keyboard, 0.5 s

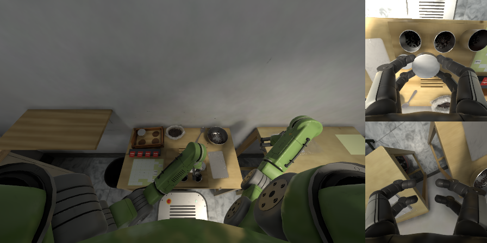R 491 666 264, 0 100 0, -90 0 43, 34, tips 18 -25 131, 18 25 131, -18 25 130, -18 -25 130. L 52 753 192, -1 100 0, -100 -1 0, 40, tips 19 28 146, 18 -29 146, -18 -29 146, -18 28 146. Base. Head 0 55. Camera 855, 0 82 57, 100 0 0

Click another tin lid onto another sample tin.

L> d32 r1 s7 x15
